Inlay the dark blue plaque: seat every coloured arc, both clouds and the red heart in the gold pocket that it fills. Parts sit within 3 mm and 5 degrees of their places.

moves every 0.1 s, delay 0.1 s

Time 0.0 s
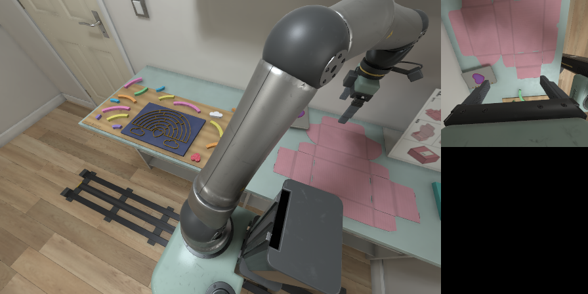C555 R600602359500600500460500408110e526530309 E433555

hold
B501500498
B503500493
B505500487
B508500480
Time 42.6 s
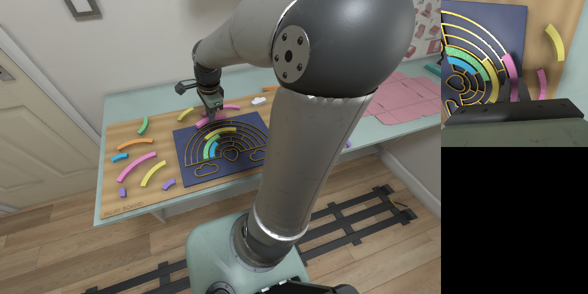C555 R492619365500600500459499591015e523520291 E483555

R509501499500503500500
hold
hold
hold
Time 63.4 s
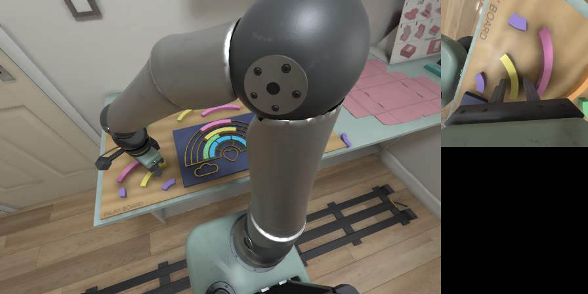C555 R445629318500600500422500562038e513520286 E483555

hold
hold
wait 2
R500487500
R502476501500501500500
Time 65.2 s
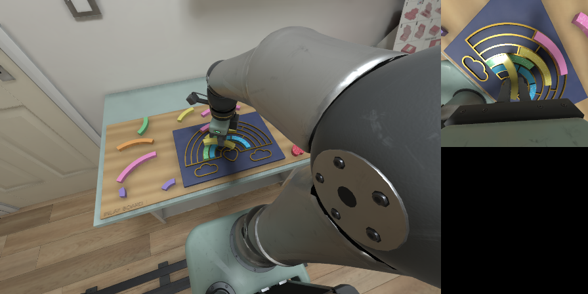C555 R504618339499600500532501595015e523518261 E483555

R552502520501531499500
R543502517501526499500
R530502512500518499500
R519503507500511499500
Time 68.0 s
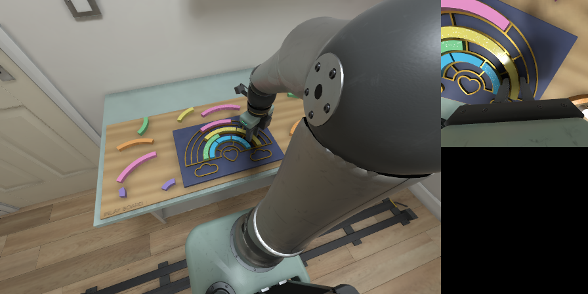C555 R527625349500600500574500567023e525518273 E483555

R493482507500492500500
R485490516500484500500
R476494527500476500500
R470496534500468500500
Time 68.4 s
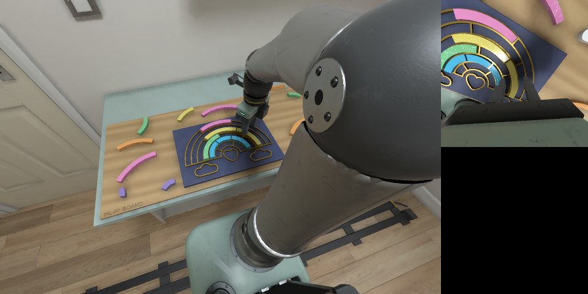C555 R523618354500600500561500579038e525517272 E483555

R466498539500464500500
R464499540500462500500
R463502541500461500500
R464503540500462500500
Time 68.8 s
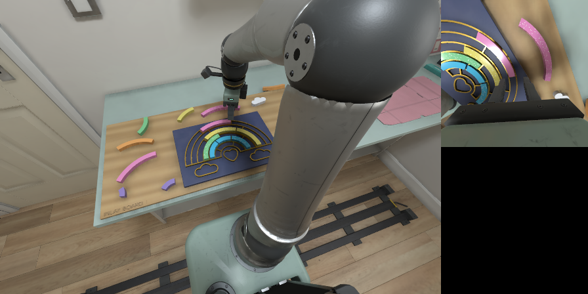C555 R507618371500600500509500600038e526520289 E483555

R468505536500467500500
R474506530501473501500
R482505521501480501500
R489504512500488500500
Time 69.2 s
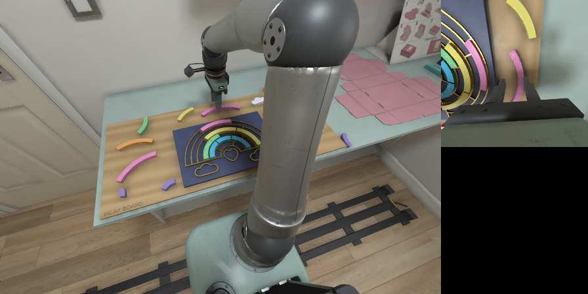C555 R494620386500600500462500593038e525525307 E483555

R495503506500495500500
hold
hold
hold
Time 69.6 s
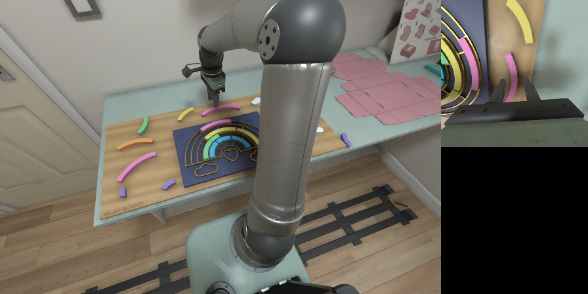C555 R493621389500600500456500590038e524527312 E483555

hold
R500510499
R501519499
R501518500
R500513500e503503506
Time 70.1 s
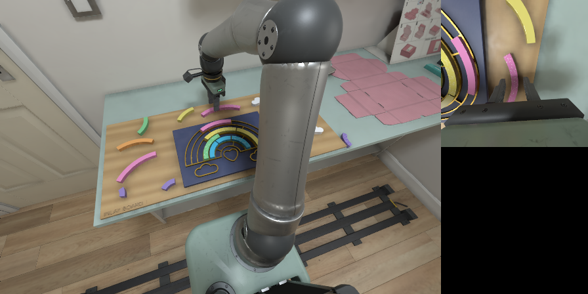C555 R493626388500600500456500590038e524528313 E483555

R500508500
R501504500
R500502500
hold
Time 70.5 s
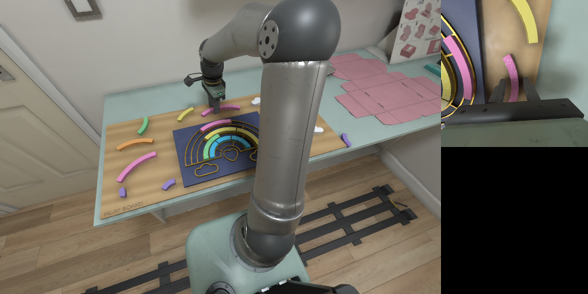C555 R493629388500600500456500590038e525529315 E483555

R500500500
R500499500500500500462
hold
hold
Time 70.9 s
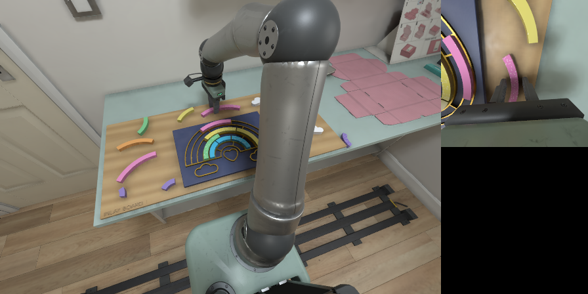C555 R493629388500600500456500590018e525529315 E483555

hold
hold
hold
R500488500
R502476499500502500500
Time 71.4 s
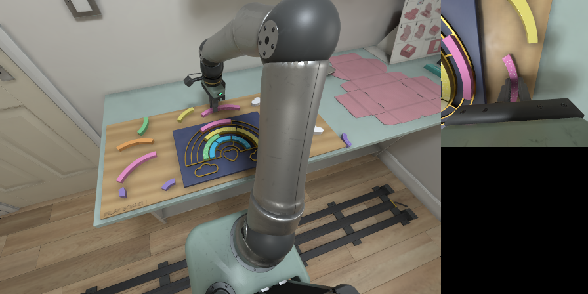C555 R493629388500600500456500590015e525529315 E483555

R509476493500507500500
R518484486500514500500
R528489478500523500500
R536493472500529500500
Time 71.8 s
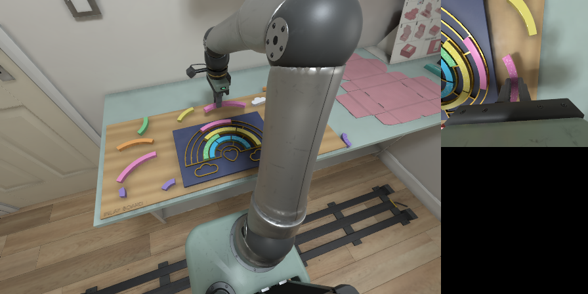C555 R498619384500600500471500596015e525525307 E483555

R542497469500533500500
R543500467500535500500
R538502470499531500500
R532502475499525500500
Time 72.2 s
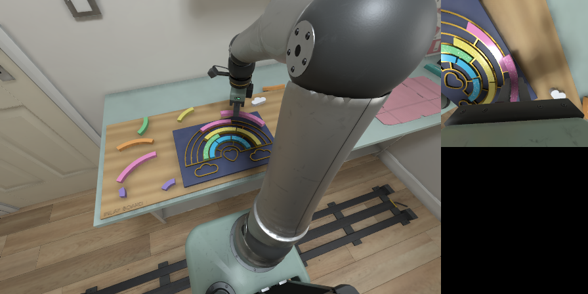C555 R516619370499600501522499598015e527520291 E483555

R523502483499518499500
R514502490500511499500
R506502496500505500500
R502500498
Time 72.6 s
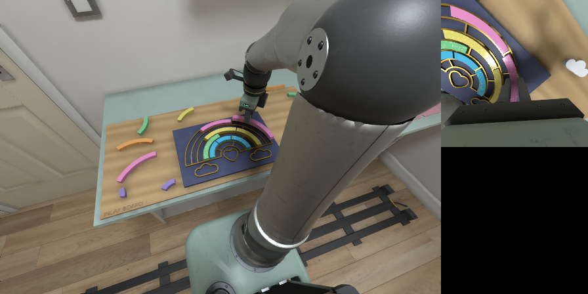C555 R525620363500600500545500590015e527518283 E483555

hold
hold
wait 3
R498507501
R496513502500501499500
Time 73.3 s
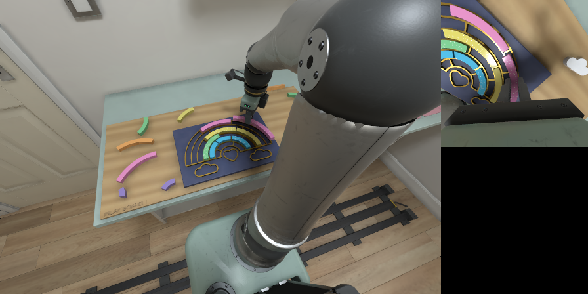C555 R525620363500600500545500589015e527518283 E483555

R497513501
R499509500500500500500
R500506500
R500504500
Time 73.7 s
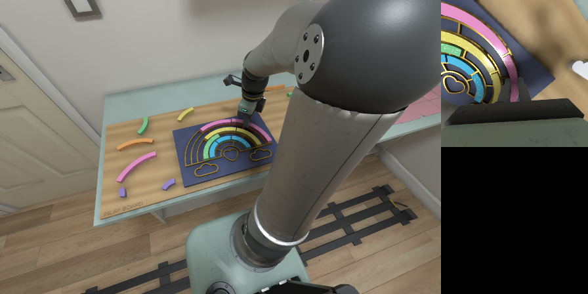C555 R524625364500600500545500589015e527519286 E483555

R500504500
hold
hold
R499503500500500500510
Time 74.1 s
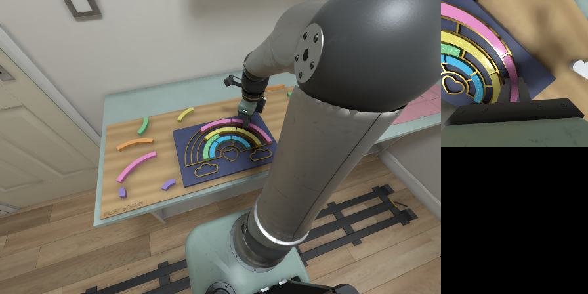C555 R524625364500600500546500589015e528519287 E483555

R499503500500500500508
hold
hold
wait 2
R501489500
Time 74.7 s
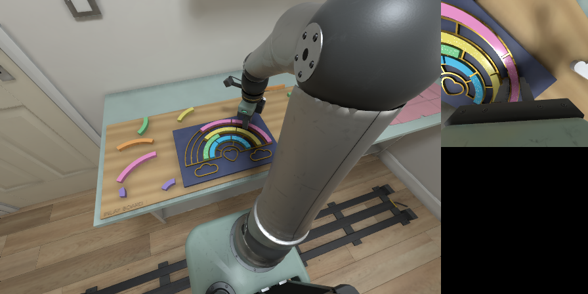C555 R524626364500600500546500589023e528519287 E483555

R499479500500498500515
R490482503500493500500
R479490507500487500500
R467495510500479500500
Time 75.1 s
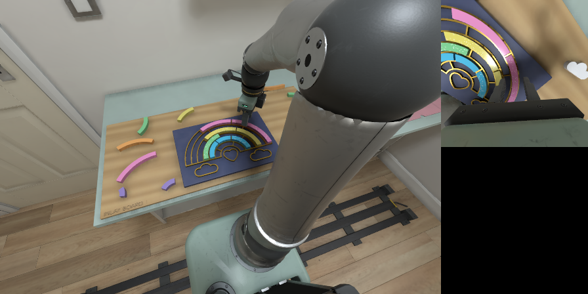C555 R522619364500600500541500591038e527519284 E483555

R457496512500472500500
R451498514500468500500
R449500515500467500500
R449501515500467500500
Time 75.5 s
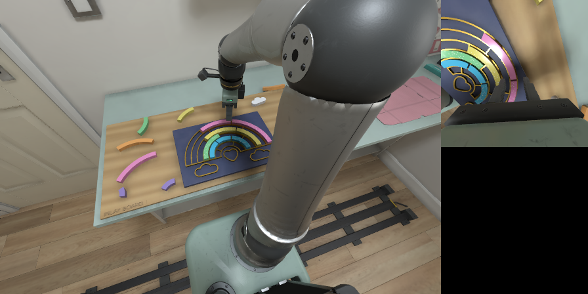C555 R505618369500600500502500600038e525520290 E483555

R448500515500467500500e495509530
R448501515500467500500
R450503515500467501500
R455504513500471501500
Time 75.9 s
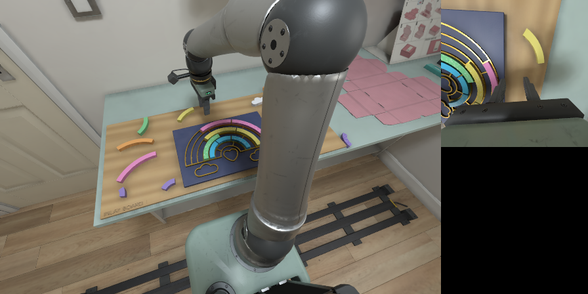C555 R482618376501600500453501588038e522524304 E483555

R463505511500476500500
R474506507501483500500
R484505504501490501500
R493502502500495501500
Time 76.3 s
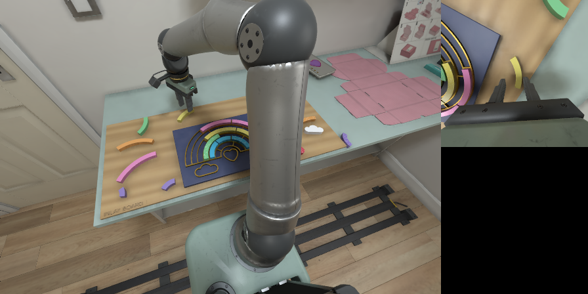C555 R465620381501600500423501564038e517529315 E483555

hold
R500500500
hold
hold
R500509500
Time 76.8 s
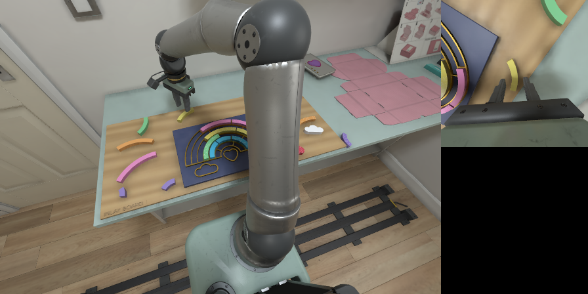C555 R463621382500600500421500561038e517530316 E483555

R499517500
R499517500
R500513500
R501508500
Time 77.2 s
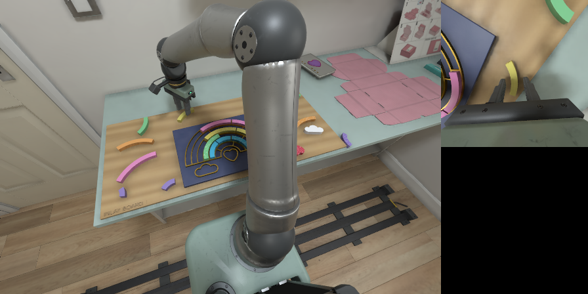C555 R463626382500600500421500561038e516531318 E483555

R500504501
hold
R500500500
R500500499500500500462
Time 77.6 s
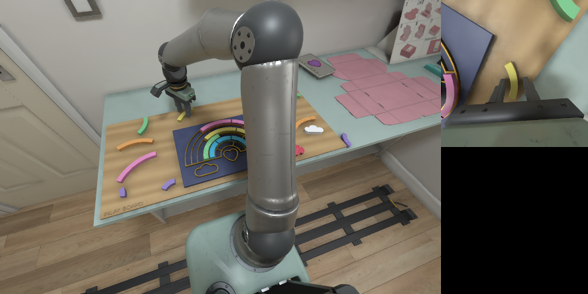C555 R463629382500600500421500561038e516532319 E483555

R500500500
hold
hold
hold
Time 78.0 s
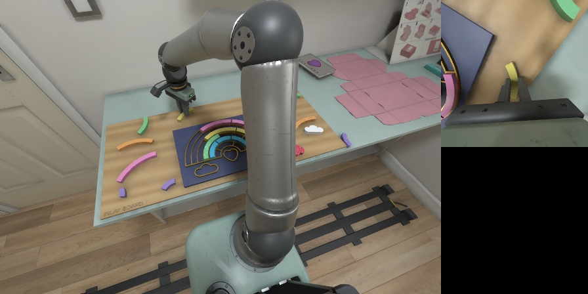C555 R463629382500600500421500561015e516532319 E483555

hold
R500487500
R501476498
R504477490500497500500
R508484481500494500500
